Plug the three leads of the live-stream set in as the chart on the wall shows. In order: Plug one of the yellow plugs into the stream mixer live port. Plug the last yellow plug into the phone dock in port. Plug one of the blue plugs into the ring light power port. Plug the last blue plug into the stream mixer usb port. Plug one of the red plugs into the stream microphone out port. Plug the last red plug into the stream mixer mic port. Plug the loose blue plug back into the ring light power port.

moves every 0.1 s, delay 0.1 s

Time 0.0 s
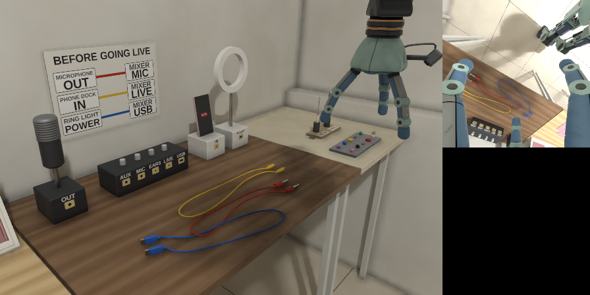C522 R571550412500600501436501423142t500418647i571541647m429541647e571449334

hold
B501499500
B504495499
B508491499
B513486499
B517481498
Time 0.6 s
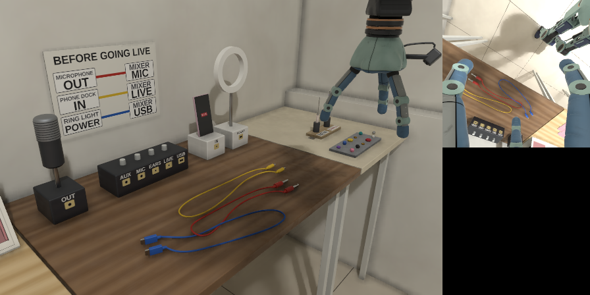C522 R571549415500600501436501423142t500418647i571541647m429541647e571449338

B520477497
B522475497
B525471497
B528468496
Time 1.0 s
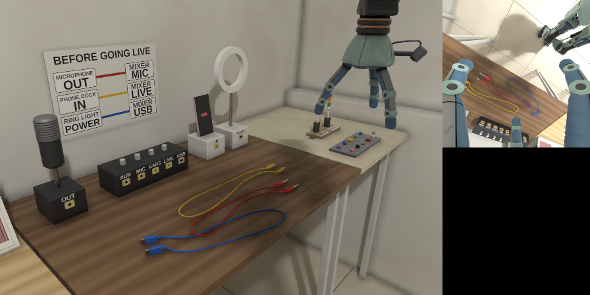C522 R572550429500600501435501424142t500418647i571541647m429541647e570449353

B530466496
B531465496
B532464496
B532463495
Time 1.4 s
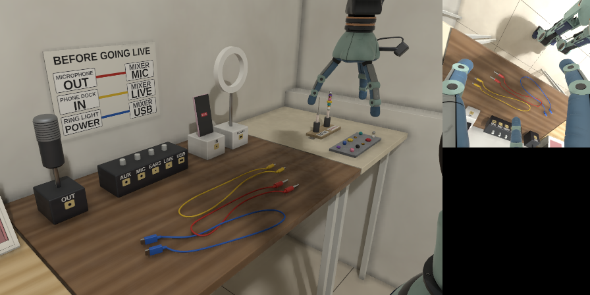C522 R573550450500600501435500424142t500418647i571541647m429541647e570449374

B533462495
B532464496
B531465496
B530466496
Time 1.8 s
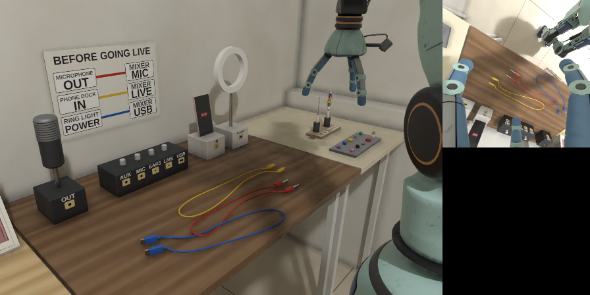C522 R574550469500600501434500425142t500418647i571541647m429541647e571449390

B527469496
B524472497
B521476497
B518480498
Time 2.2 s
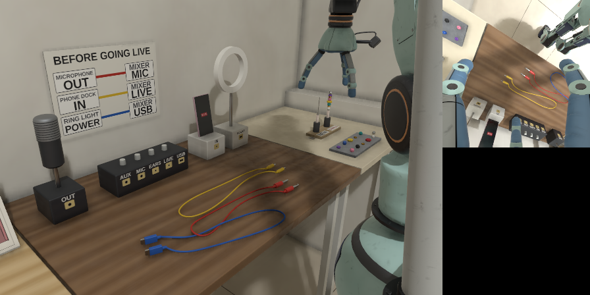C522 R575550489500600501433500426142t500418647i571541647m429541647e571449413

B515483498
B512487498
B508491499
hold
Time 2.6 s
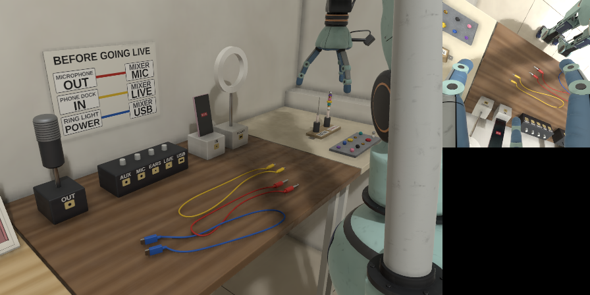C522 R576550498500600501432500426142t500418647i571541647m429541647e571449420

hold
hold
hold
hold
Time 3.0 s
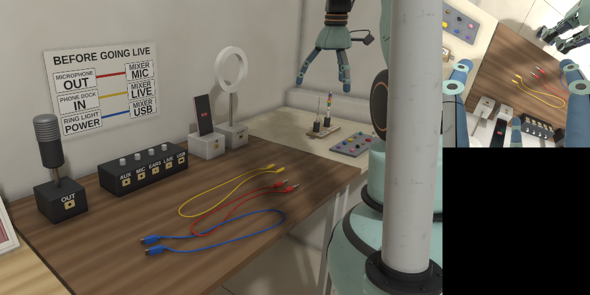C522 R576550498500600501432501426142t500418647i571541647m429541647e571449421

hold
hold
hold
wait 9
R500504500
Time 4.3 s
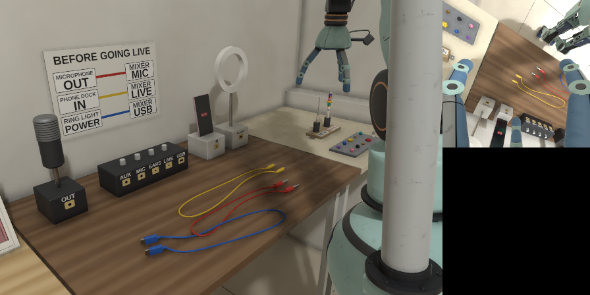C522 R576550499500600501432501426142t500418647i571541647m429541647e571449421

R501510499e500511500
R501517499e499520498
R501522499500500500500e499525499
R501523500e499523501
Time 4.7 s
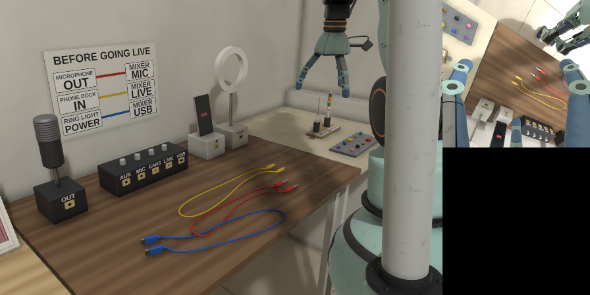C522 R576556498500600501432500426142t500418647i571541647m429541647e571456421

R499523501e499522501
R499520501e499521499
R500518500e499521499
R500520500e499521500
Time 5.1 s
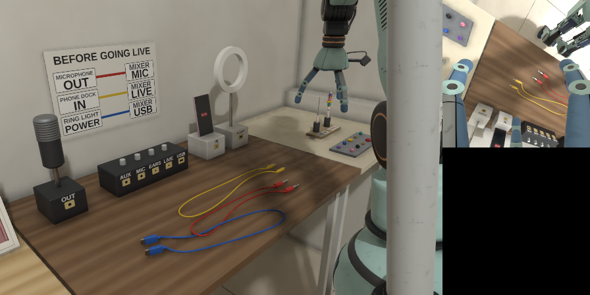C522 R576564499500600501432501426142t500418647i571541647m429541647e571464421

R499520500e499520500
R499520501e499520500
R500519500e499520500
R500520500e499520500
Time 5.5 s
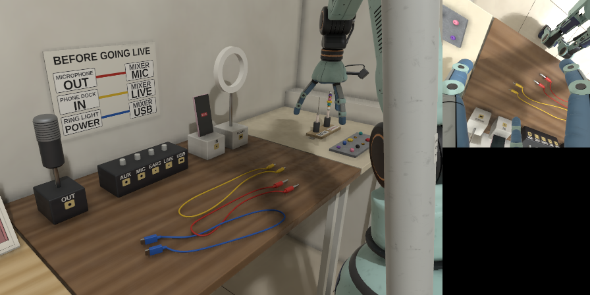C522 R576574499500600501432501426142t500418647i571541647m429541647e570475421

R500517500e498519499
R500511500e498517498
R500504500
hold
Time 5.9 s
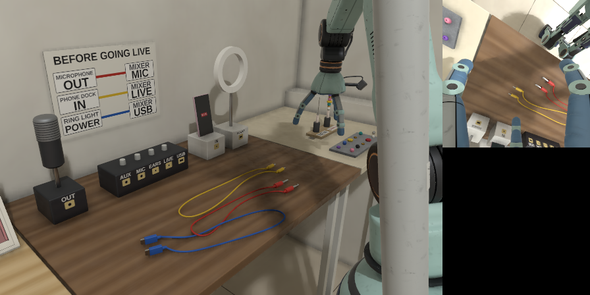C522 R576580498500600501432500426142t500418647i571541647m429541647e570482420

hold
hold
hold
R498502501500505500500t500507500i494497500m506497500
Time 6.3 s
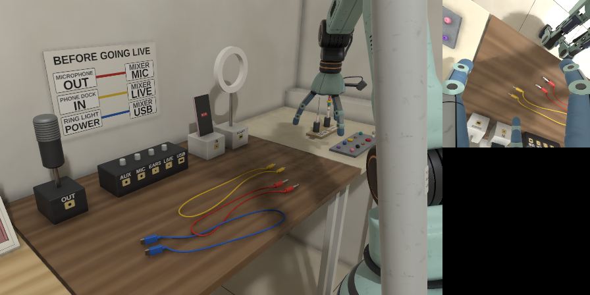C522 R576580499500600501432501426142t500418647i571541647m429541647e570481420

R496504502500512500500t500512500i490494500m510494500
R493505503500518500500t500511500i490494500m510494500
R492506503500522500500t500509499i491495499m509495499
R491507504500525500500t500506500i491495500m509495500
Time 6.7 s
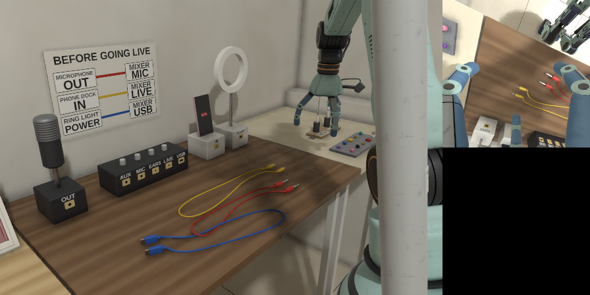C522 R574582500500600501418500442123t500430647i560535647m440535647e569482422

R489507504500527500500t500505500i490495500m510495500
R489507504500528500500t500505500i490494500m510494500
R490507505500528500500t500507500i490494500m510494500
R489507505500529500500t500508500i490494500m510494500
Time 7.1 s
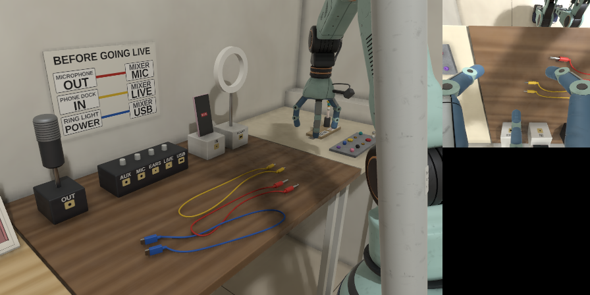C522 R569585501500600500402500480100t500438647i548528647m452528647e568483425

R489507505500529500500t500508500i490494498m510494498
R490507504500528500500t500508500i490494494m510494494
R490508504500528500500t500509500i490494490m510494490
R490507504500528500500t500509500i489494488m511494488
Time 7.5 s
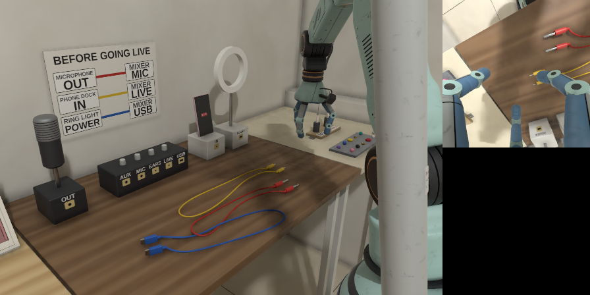C522 R565588503500600500403500523073t500448647i536520643m464520643e567485428

R489507504500528500500t500511494i490494491m510494491
R489507504501528500500t500512490i490495495m510495495
R490507505501528500500t500512488i491495499m509495499
R490507505500528500500t500512491i496497500m504497500
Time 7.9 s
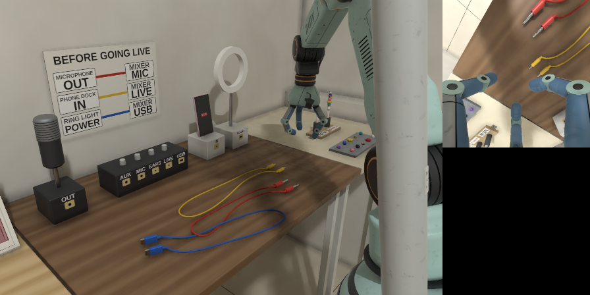C522 R560591505501600500422500562044t500463639i523514633m477514633e565487430

R490508504500528500500t500509495i497498500m503498500
R489508504500528500500t500507498i498499500m502499500
R489508504500528500500t500505500
R489509505500529500500t500504500
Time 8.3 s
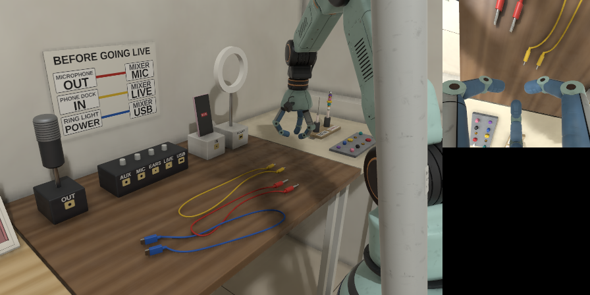C522 R555594507501600500455500589030t500474632i519511633m481511633e563489434

R489511505501528500500t500503500
R489512504501528500500t500504499i497498498m503498498
R488513504500529501500t500500499i500499500m501500500
R488515505500528501500t500501500i501500500m499500500
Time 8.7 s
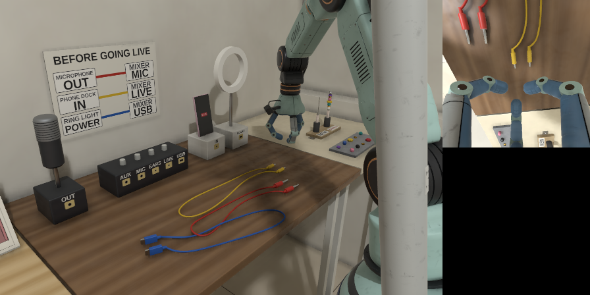C522 R550599509500600500497500600024t500479632i517510632m483510632e561492437

R488517505501527500500i501501501
R489519504501524500500
R491518504500519500500
R493516503500514500500
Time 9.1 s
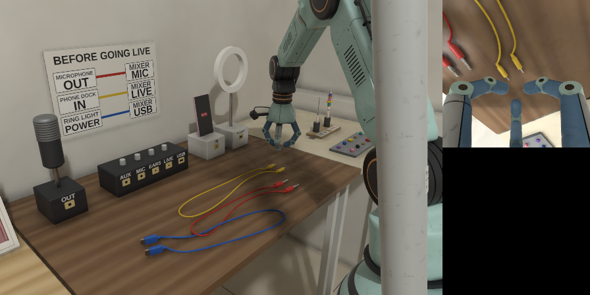C522 R545607511500600500535500594026t500479632i518511633m482510632e559496442

R495512502500510500500
R497506501
hold
hold
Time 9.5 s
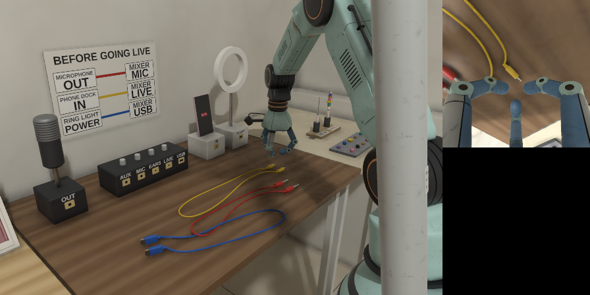C522 R543611512500600500546500589026t500479632i518511633m481510632e558498444

hold
R498502498500502499500t500502499i498499499m502499499
R496503497500505499500t500504498i495497497m505498497
R494505496499508498500t500501499i498499499m502499499
R492506494498511497500t500499501i501500501m500500501
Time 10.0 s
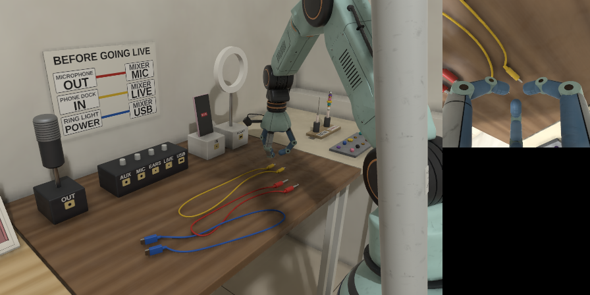C522 R542612511501600500551500586020t500481631i515509631m484509631e557498444

R491508493497512496500m498501502
R491509493497513496500i502501501
R492511494498511497500
R494513495498508498500
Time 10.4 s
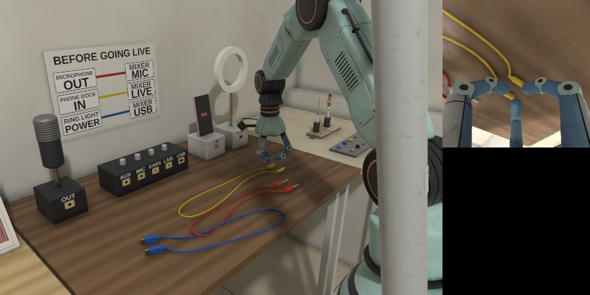C522 R539616508506600495566500575024t500480632i517510632m483510632e553501446

R496513497499505499500
R498510499
R500506500
R500504500500500500500
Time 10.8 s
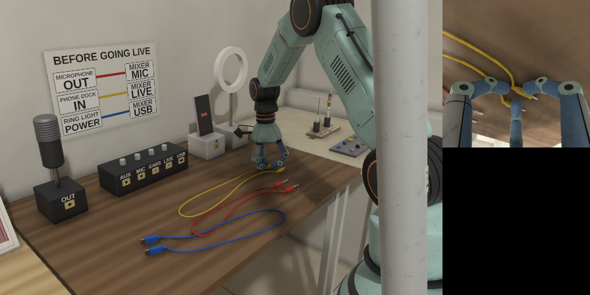C522 R537621507507599493570500571024t500480632i517510633m483510632e552504448

hold
hold
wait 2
R500501500
R500502500
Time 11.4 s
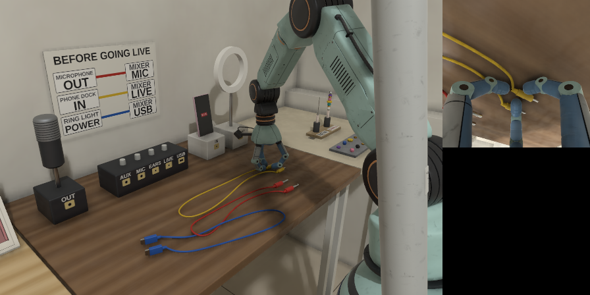C522 R537621507507599493570500571024t500480632i517510633m483510632e552504448

R500503500
R500503500
R500502500
R500503500
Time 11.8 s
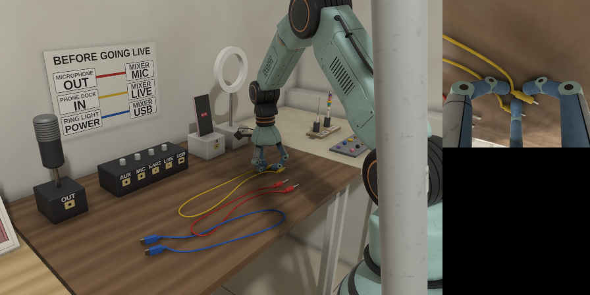C522 R537622507507600493570500571024t500480632i517510632m483510632e552504449

hold
R500500499i501500502
hold
R500500500
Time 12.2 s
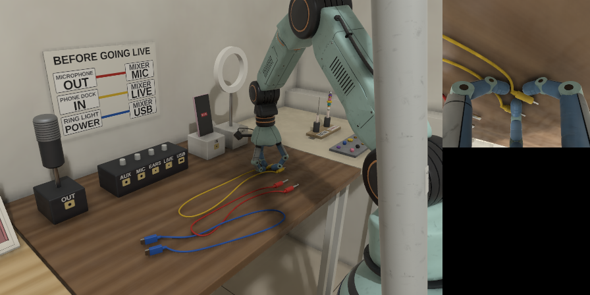C522 R537622507507600493570500571024t500480633i517510632m483510632e552504448

hold
Ri501500501
hold
R501501499t500501500i499500500m501499500
R501501498501500502500t500504499i496498498m504498498
R501501498502500503500t500506497i492495495m508495495
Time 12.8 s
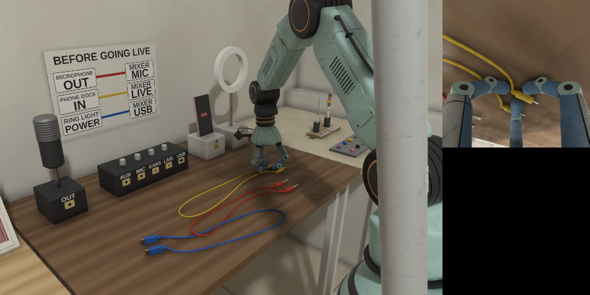C522 R537622507507600493570500571023t500480632i517510632m483510632e552504448

R501501500t500508495i490494493m510494493
R500502500t500507496i492495495m508495495
Rt500502500i496499499m504499499
Ri496499499m504499499
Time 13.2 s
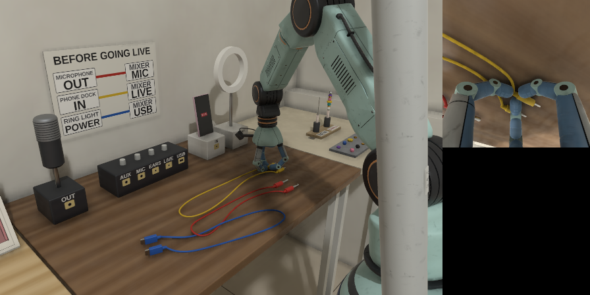C522 R537623507505600495570500571010t500486629i511506629m488506629e552503448

Rt500504499i494497497m506497497
Rt500505498i493496496m507496496
Ri492496496
Rt500505498m508496496
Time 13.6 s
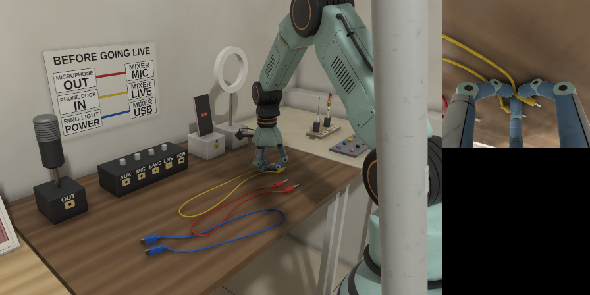C522 R537623507505600495570500571009t500487630i511505630m489506630e552503448

Ri491496495
Rt500506497m509495495
hold
R500499500t500506497i491495494m510495494
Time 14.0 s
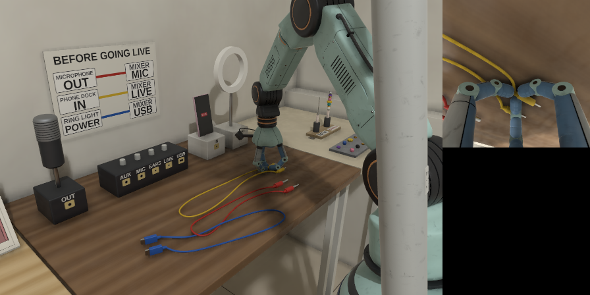C522 R537623507505600495570500571008t500488631i511505631m489506631e552503448

R500496500
R497490498501498501500i490495494
R492483495502496502500t500507496
R483479490502490503500
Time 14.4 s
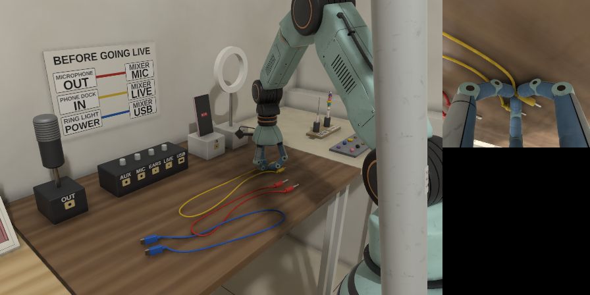C522 R536620506504600496569500573008t500488631i510505631m489506631e553500445

R474479484502483503500i490495493
R468484481502478503500m511495493
R467492480500475502500
R465497480499473501500
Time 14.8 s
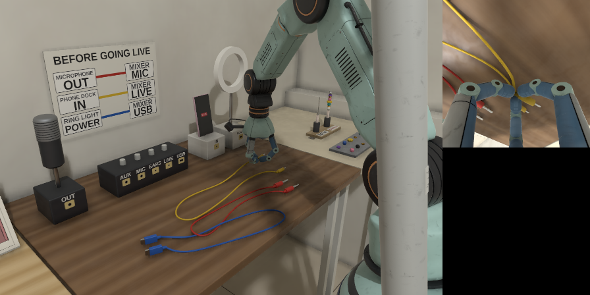C522 R525612499500600500547500588007t500488631i510505632m489506632e550495437

R464499480500472500500
R465499480500473500500
R465499479499473501500
R465499479499473501500
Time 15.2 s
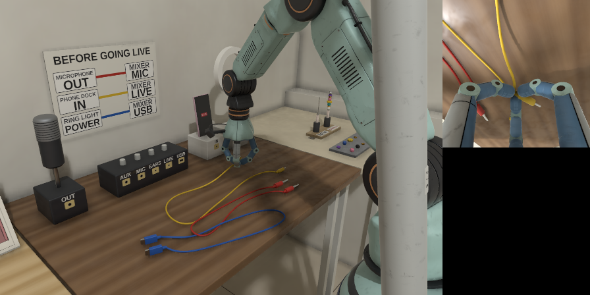C522 R509611490501600500506500600007t500488631i510505632m489506632e545495433

R465499480500474501500
R465500480500473501500
R465500480499473500500
R463500483499473500500
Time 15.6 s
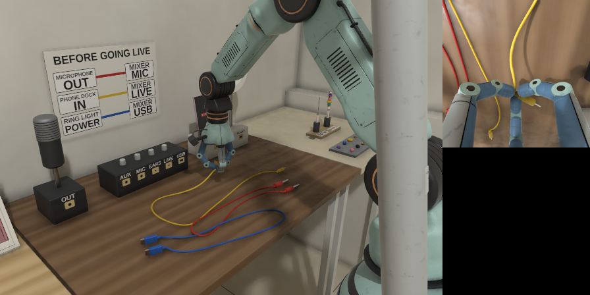C522 R496611482500600500471500596007t500488631i510505632m489506632e541496430

R460502488500473501500
R461505497500476501500
R464506507500481501500
R471507513500488501500
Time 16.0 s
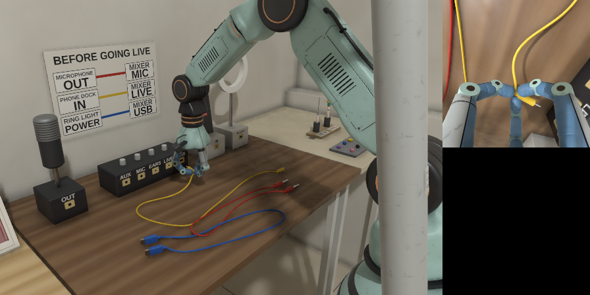C522 R479612476501600500436500577007t500488631i510505632m489506632e533501430

R482506513500494501500
R491503509500497500500
R496501504
R499500500500500501500
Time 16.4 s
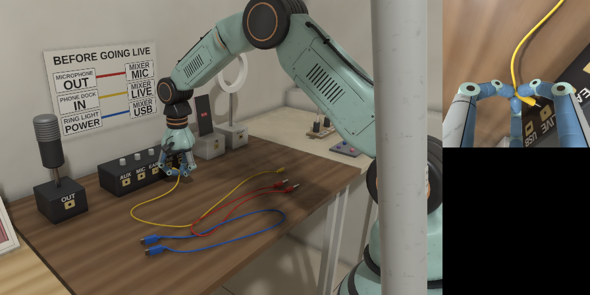C522 R470614481500600499426501568007t500488631i510505632m489506632e527509434

hold
hold
hold
R501501501
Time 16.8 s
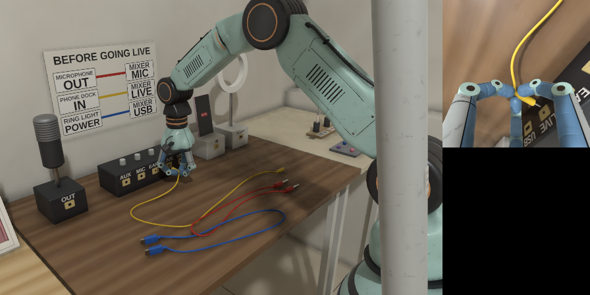C522 R469614481500600499426500568007t500488631i510505632m489506632e527508434

R501501504499500499500
R501501505498499498500
R501501506498499498500
R501501506499500498500
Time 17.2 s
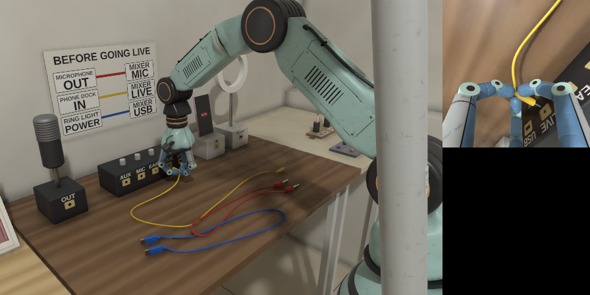C522 R470614483502600497426503567007t500488631i510505632m489506632e526511435

R501501505499500498500
R499500504
R497500504
R496500504
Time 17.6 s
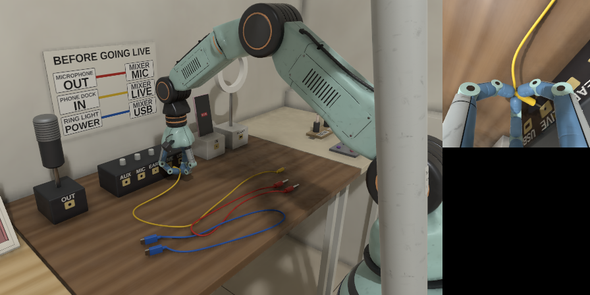C522 R470615485504600496426505567007t500488631i510505632m489506632e525513437

R496501504
R496500504
R496499504501500501500
R495498504502500503500
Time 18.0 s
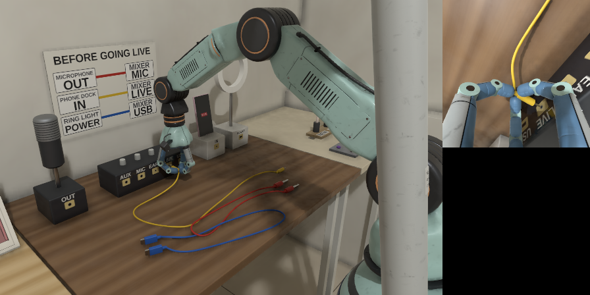C522 R469615487504600497426505567007t500487632i510504632m489504632e524515438

R494497505504500504500
R493497506505500505500
R492497507505500506500
R491497508505500506500
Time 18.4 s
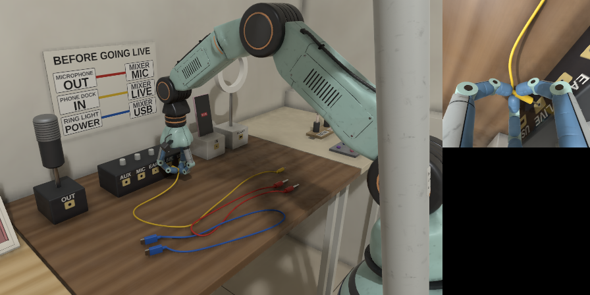C522 R468615487499600501426498567009t500485633i511502632m489502632e525512437

R500501500498500498500
hold
hold
R498498502
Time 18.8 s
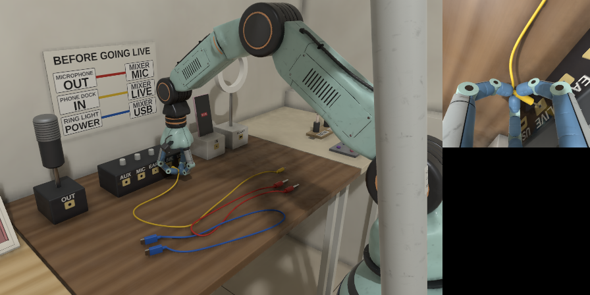C522 R468615487500600500426500567008t500486633i510503632m489503632e525512437

hold
hold
R499499501
hold
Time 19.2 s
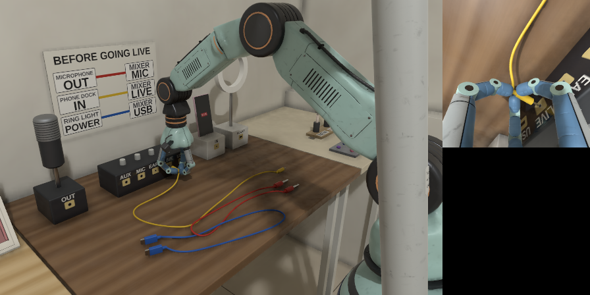C522 R468615487499600500426500567008t500486632i510503632m489504633e526512436

hold
R499500501
hold
hold
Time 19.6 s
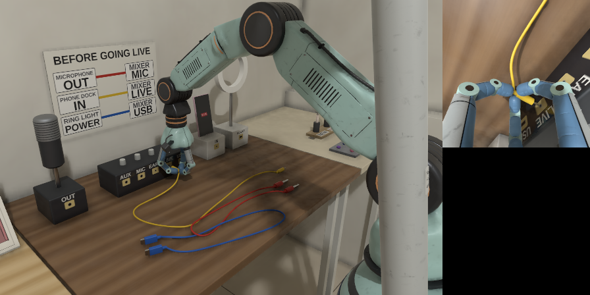C522 R468615487499600500426500567008t500487632i511504632m489504633e526512436

R499499500
R500499500
hold
hold
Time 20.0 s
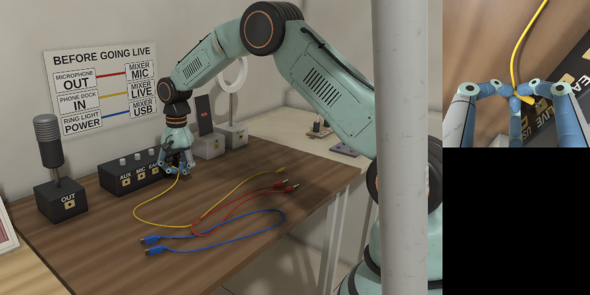C522 R469615487499600500426500567008t500487632i510504632m489504633e526512436

hold
R501500499
R502500498
Rt500508495i489495492m511495492
hold
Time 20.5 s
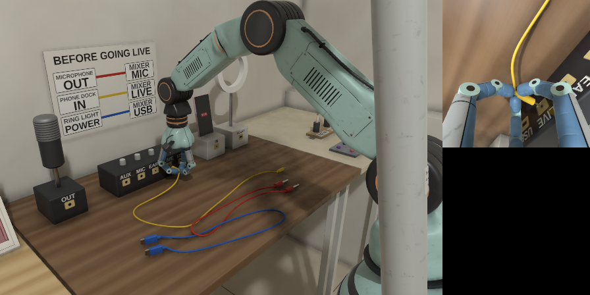C522 R469615486499600500426499567007t500488632i510504632m489505633e526511436

hold
R500499499499500498500
R500498498497499496500
R500498499497499496500
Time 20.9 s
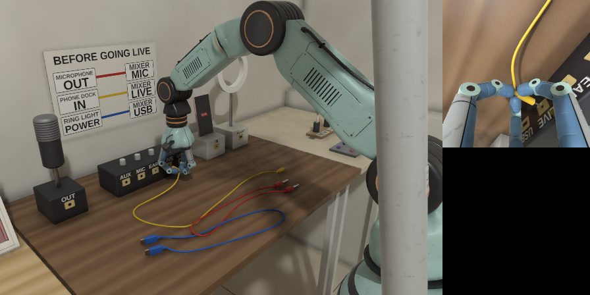C522 R469614486502600498426503567007t500488632i510504632m489505633e525512436

R498499501
R497500503
R497500504
R497500504501500501500
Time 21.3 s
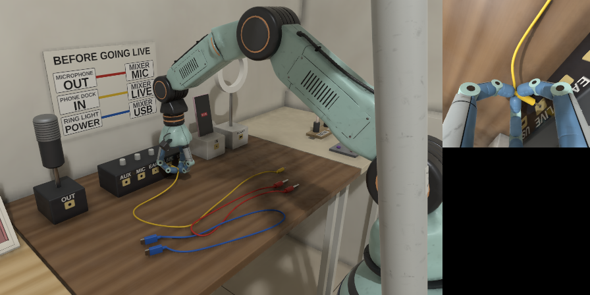C522 R468614487504600497425505566007t500488632i510504632m490505632e524514437

R496499504502500502500
R495498504503500503500
R495498504504499504500
R495498504505499505500
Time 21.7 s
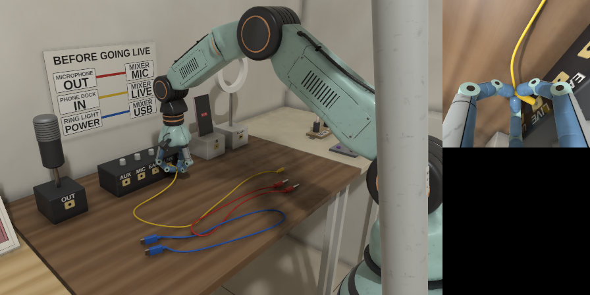C522 R467614488500600500425500566007t500488632i510503632m489504632e525513437

R495498505505500506500
R494498506504500505500
R493498507504500504500
R494499506
